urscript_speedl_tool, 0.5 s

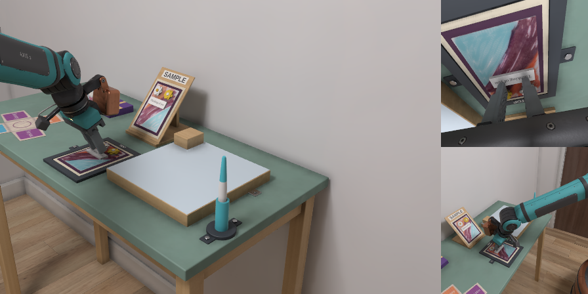R -291 513 1060, 26 92 28, -73 0 68, 24. Camera 514, 2 43 90, 100 -4 0

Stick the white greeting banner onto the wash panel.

speedl(in_tool([-0.009, 0.001, -0.124, 0.00, 0.00, 0.00]), a=5)
rq_move(104)
